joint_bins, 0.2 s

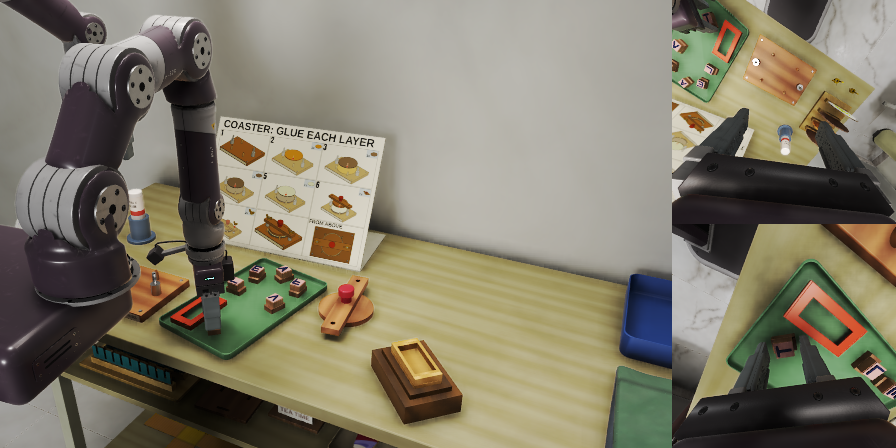R joints 0 37 35 108 -2 0 57, 350 -190 37, -1 0 -100, 83 56 0, 43. L joints -17 20 11 97 0 52 28, 443 75 297, 0 0 -100, -20 98 0, 94. Torso joints 748. Base. Camera -508 -716 715, 85 28 -44, 32 -95 1

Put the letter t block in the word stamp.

128 127 137 120 128 128 128 117 128 130 126 130 128 126 128 255 130 128 128 128
